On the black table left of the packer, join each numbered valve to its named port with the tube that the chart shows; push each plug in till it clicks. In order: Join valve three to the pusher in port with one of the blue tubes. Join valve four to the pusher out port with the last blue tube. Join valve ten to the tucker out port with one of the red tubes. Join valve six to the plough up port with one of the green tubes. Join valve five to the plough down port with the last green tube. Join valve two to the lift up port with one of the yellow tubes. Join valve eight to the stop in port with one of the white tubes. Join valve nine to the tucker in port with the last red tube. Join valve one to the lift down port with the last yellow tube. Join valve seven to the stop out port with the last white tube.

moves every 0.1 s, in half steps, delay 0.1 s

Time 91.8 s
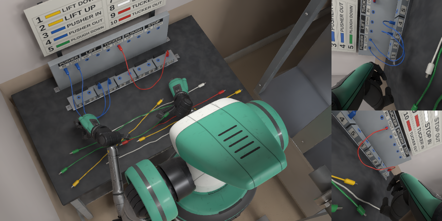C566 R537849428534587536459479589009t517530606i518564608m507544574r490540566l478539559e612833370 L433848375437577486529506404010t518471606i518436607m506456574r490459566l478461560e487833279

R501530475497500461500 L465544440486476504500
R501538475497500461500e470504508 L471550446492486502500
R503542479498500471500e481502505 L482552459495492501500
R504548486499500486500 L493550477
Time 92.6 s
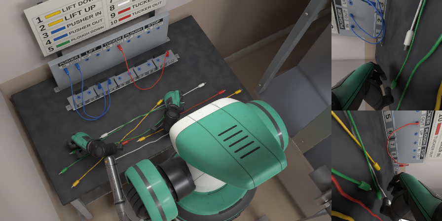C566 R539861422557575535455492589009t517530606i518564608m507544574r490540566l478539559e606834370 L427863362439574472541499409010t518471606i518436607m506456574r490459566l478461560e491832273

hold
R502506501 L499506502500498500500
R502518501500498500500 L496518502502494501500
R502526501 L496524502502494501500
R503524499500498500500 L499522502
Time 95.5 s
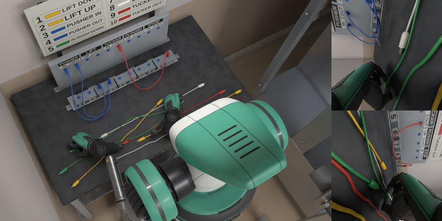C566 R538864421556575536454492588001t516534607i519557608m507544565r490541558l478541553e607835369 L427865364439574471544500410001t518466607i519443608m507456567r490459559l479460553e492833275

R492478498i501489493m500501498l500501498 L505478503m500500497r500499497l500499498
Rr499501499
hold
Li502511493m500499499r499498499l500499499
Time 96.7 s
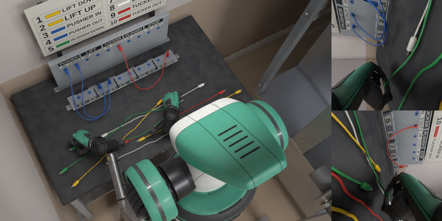C566 R537860420556575536454492589002t516534607i518557608m507545563r490543556l478542551e605835369 L428861364440574470544500410002t517466607i518443608m507455562r490457555l478458550e492833276

hold
R500498500 L509470505
R498494499 L519440511
R495468497 L529418522501502494500t501487493i502512493
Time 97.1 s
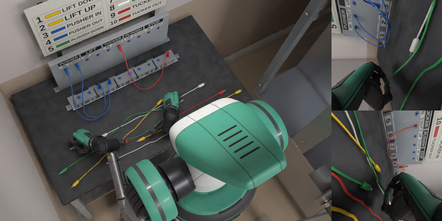C566 R537860420556575536454492589002t516534607i518557608m507545563r490543556l478542551e605835369 L429857365440574471544500410002t517466607i518443608m507455562r490457555l478458550e492834277

R487442495500498500500e477506484 L535410532503502488500
R482422494499488497500e472508468 L539414544508502479500t502485491i503514491e471508566
R481418493499476495500t502513493i502487492e481504484 L544424551511504469500t502483490i504516489e458502575
R481426496497468494500e497498510 L545436558511506465500t502481488i504518487e459498583
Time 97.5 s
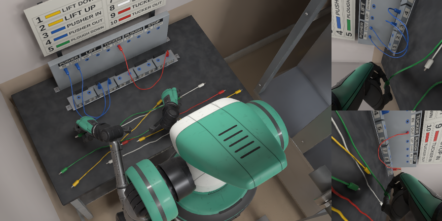C566 R535847419555574539449493586002t517534607i519557608m507545563r490543556l478542551e602836366 L438839373448582475543499410002t517466607i518443608m507455562r490457555l478458550e490835287

R484438500497464494500i501488493 L550446566511506465500t503478486i505520485e463494587
R486444504497464494500t503513493i497488492 L551454571511504465500t503476484i505521483e457486582
R485446505497464494500t504515492i496487491 L552460574512504463500e451478573
R483444506496464495500t505517490i497484488 L552466574512506463500e456474564
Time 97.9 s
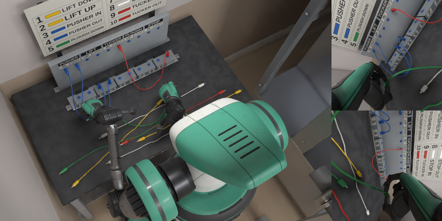C566 R530832420545572552425498567001t515535606i521557609m507545563r490543556l478542551e601835371 L451828390473595485538496408002t517466607i519443608m507455562r490457555l478458550e478832308

R480444507495464497500t506520488i502481485 L552470574512506463500e469474561
R478446510495464497500t507522486i505479483 L551472576514506464500e471472557
R474448517495464497500t507523485i505478482 L553474580515504462500e469470549
R469452526494464499500 L553476580513504461500e477472547
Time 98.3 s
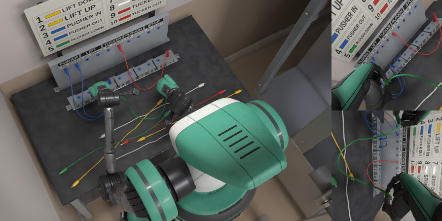C566 R525822422534573560412502547001t515535606i519557609m507545563r490543556l478542551e600833376 L462822404495600494533496406002t517466607i519442608m507455562r490457555l478458550e473828318

R465454533493464500500 L551476579512504463500e481470544
R463464539495464501500 L550480580514506464500e478470538
R460472544495464504500e489480542 L549482582515504462500e478470534
R457482549495464504500e495478544 L548484584515504462500e487470534
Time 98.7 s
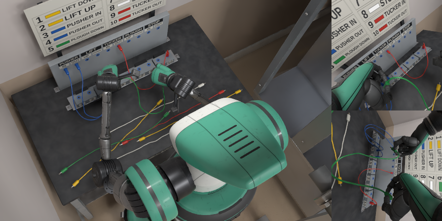C566 R517813429517575564402504521000t516535606i518557608m507545563r490543556l478542551e594830384 L474818422521598502528495404002t517466607i519442608m507455562r490457555l478458550e467821328

R456488555494464506500 L545486586515504462500e487468534
R457498558495464509500 L538492589515504462500e484464532
R456506560496464511500 L528504588515504462500e481464528
R456514560496464511500t504524484i505478483 L507534576515504462500e493482517
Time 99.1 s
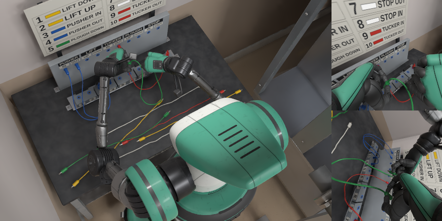C566 R505811442494578563400499491000t517535606i518557608m507545563r490543556l478542551e592825393 L485815443550586509522498403002t517466607i519442608m507455562r490457555l478458550e463811338

R458524561497464512500 L490566557514502464500e502500504
R459534559498464515500 L487592534513502466500e508514491
R462542557500466516500 L490604517513502470500e509520484
R465548556502468517500 L493604508509500480500e510518487
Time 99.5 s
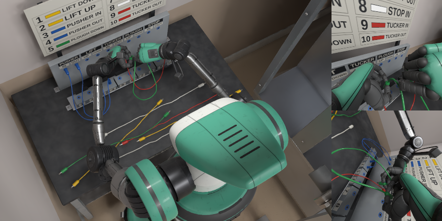C566 R495817455470577557407490465000t515536605i519557608m507545563r490543556l478542551e591822397 L484831452570570514518501402002t517466607i519442608m507455562r490457555l478458550e464812338

R467554557502468517500 L494594503503498490500
R467554560504476514500 L496576500t504475483i505523483
R467552560502486508500 L498560499
R471542550501494503500 L500534500500498500500
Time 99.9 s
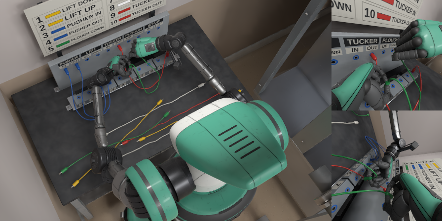C566 R487827468453572551416482449000t514537605i519557608m507545563r490543556l478542551e586817402 L484847452573567515519502402002t517466607i519443608m507455562r490457555l478458550e467814338

R477530535
R489518519
hold
Rt506521487i504478484
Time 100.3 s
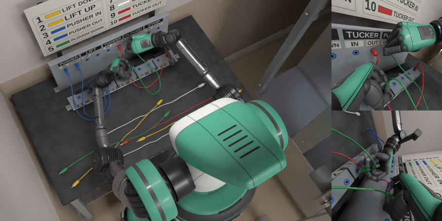C566 R484831473453572551416482448000t514537605i519557609m507545563r490543556l478542551e582815403 L484849452572567515519502402002t517466607i519443609m507455562r490457555l478458550e468815338

Rt506517491i504482488m500501499r500500499 L500500500
Rt505513494i503486491m500501498r500501498l500501499 Lt503478486i504521486
Rt504511495i502488493m500500499 Lt502482489i503517489m500499499r500499499l500499499
Rr499500500 Lt502484491i503515491
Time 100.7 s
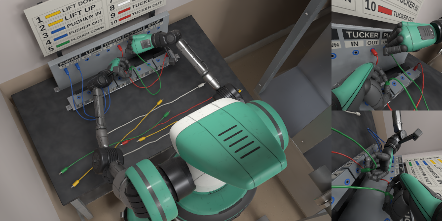C566 R484831473453572551416482449000t515536606i518557609m507546561r490544555l478542550e582815403 L484849452572567515519502402002t517466607i519443609m507455562r490457555l478458550e468815338

R500502500r500499501l500499501 Lt502487493i502513492
Ll500501501
Lm500500501r500501501
hold
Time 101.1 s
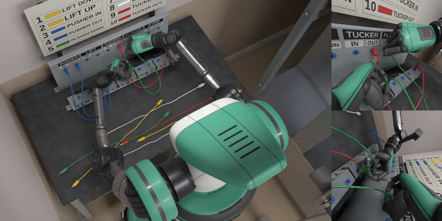C566 R484831473453572551416482449000t515536606i519557609m507545562r490543556l477542551e582815403 L484849452572567515519502402002t517466607i520443609m507454562r490456555l477458550e468815338

hold
R497504501500506500500 L497502498494500499500
R497510501498514499500e507506495 L494504499488500497500
R497512501498518499500 L494506499
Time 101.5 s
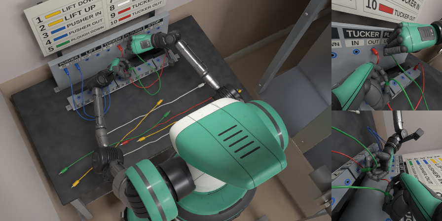C566 R484832473455572552415482451000t515536606i519557609m507545562r490543556l477542551e582815403 L483849452573567513519499402002t517466607i520443609m507454563r490457556l477458551e468814338

R497510501498518499500 L498510499t502486492i501514491m500501500l501500500
R497506498 L500510500t503483491i502516489
L500508500t503481489i502518487
L500506500t504478487i504520485
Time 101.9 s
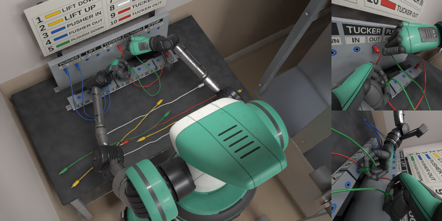C566 R483834473460573556410482460001t515536606i519557609m507545562r490543556l477542551e583817402 L483851452573567512519496402002t516466607i518443609m507455563r490457556l478458551e468813340

L498508499t504476484i505522483
L498508499t505474482i505524481
L498510499
L498510499
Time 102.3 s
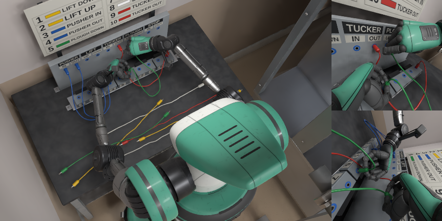C566 R483834473460573556410482460001t515535606i519557609m507545562r490543556l477542551e583817402 L483852452573567512519497402002t516466607i519443609m507455563r490457556l478458551e468813340

hold
hold
R500500504500502500500
R499502506
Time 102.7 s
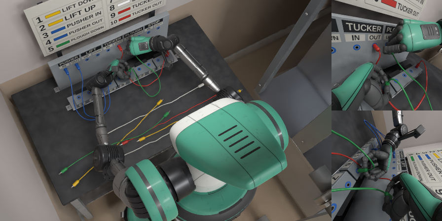C566 R484834473461573556410482460001t515535606i519557609m507545562r490543556l477542551e583817402 L483852452573567512519497402002t516466607i519443609m507455563r490457556l478458551e468813340

R496500507
R496498507e501492510
R497496505e503492511
R500494504
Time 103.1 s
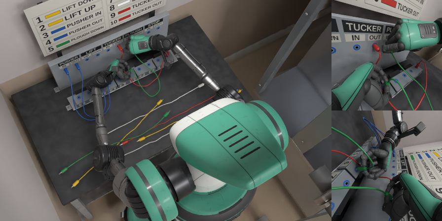C566 R483834474461573556410482461001t515535606i519557609m507545562r490543556l477542551e582816403 L483852452573567512519497402002t516466607i519443609m507455563r490457556l478458551e468813340

R500488504t503513493i502487491m500500501l501500500
R500486504t503516491i503484489
R500488504t503518490i503483488
R500492504500500500500t503520487i502481486
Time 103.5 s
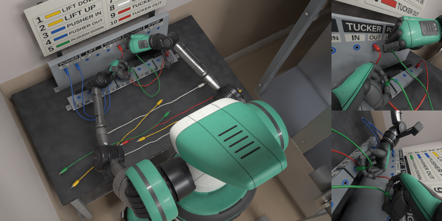C566 R483833475461573556410482461001t516535606i520557609m507545562r490543556l478542551e583815403 L483852452573567512519497402002t516466607i519443609m507455563r490457556l478458551e468813340

Rt505522486i504479484
Rt505524484i505477482
hold
hold
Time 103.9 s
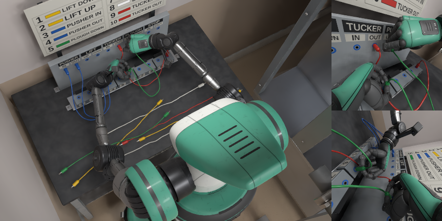C566 R483832474461574555410482461001t515535606i519557609m507545562r490543556l478542551e583815404 L483852452573567512519497402002t516465607i519443609m507455563r490457556l478458551e468813340

R500492504505502503500
R500488504512502507500
R499486506516504509500
R498486508516504509500
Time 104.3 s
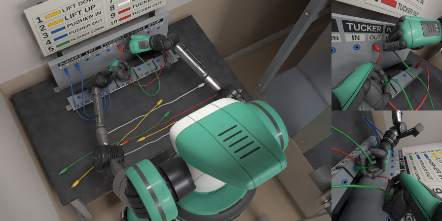C566 R483832475460570559410482460001t514536606i519557609m507545562r490543556l478542551e584816403 L483852452573567512519497402002t516466607i519443609m507455563r490457556l478458551e468813340

R498488508512502507500
hold
hold
hold
